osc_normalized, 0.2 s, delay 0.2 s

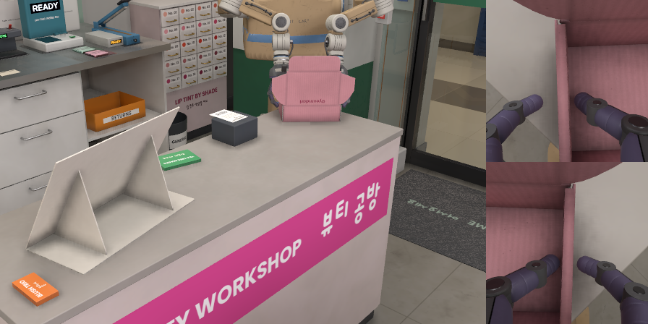R 500 -99 49, 42 -1 -91, -2 -100 0, 16, tips 0 -16 146, 0 18 146. L 504 109 46, 42 -2 -91, -2 -100 1, 30, tips 0 15 146, 0 -32 147. Base. Camera 2619 -375 775, -91 6 -41, 6 100 0

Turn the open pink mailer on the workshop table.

[0.000, 0.000, 0.000, 0.000, 0.000, 0.000, 0.90, 0.000, 0.006, -0.005, 0.000, -0.014, -0.006, 0.000, 0.000, 0.000, 0.000, 0.000, 0.000, 0.66, 0.000, -0.020, -0.005, 0.000, 0.011, -0.003, 0.000, 0.000, 0.000]
